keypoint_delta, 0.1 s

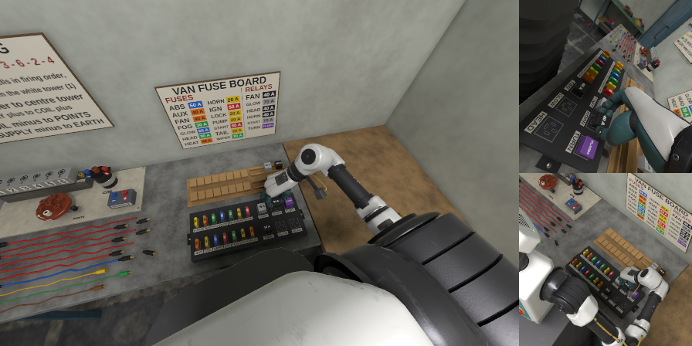R 55 642 326, -1 100 0, -97 -1 -24, 23, tips 15 27 124, 24 65 125, 6 66 125, -10 42 56, -22 42 51. Base. Head -25 55. Camera 720, 0 82 57, 100 0 0

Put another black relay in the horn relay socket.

R499502499485501497514501505t502518495i499490497m499492497r500500500l500500500 B500500500
